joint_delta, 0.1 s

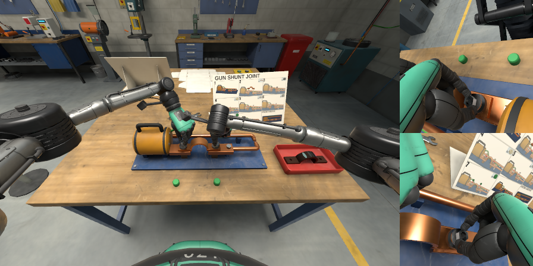R joints 73 34 -83 111 36 -94 93, 480 -67 104, 0 0 -100, 95 -32 0, 6, tips 15 32 125, 16 61 126, 7 45 63, -10 42 56, -22 42 51. L joints 82 25 -87 64 118 -91 -100, 478 74 104, 0 1 -100, 74 67 0, 6, tips 15 -33 124, 15 -63 126, 7 -45 62, -10 -42 56, -22 -42 51. Torso joints 333. Base. Head 0 42. Camera 103 0 521, 71 0 -70, 0 -100 0

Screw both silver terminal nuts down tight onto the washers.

R515600490539562727223502t500499500i500502500m500500500r500500500l501499501 L492618497658489697765502t501502500i500499500m500500500r500500500l500500500 B500500500
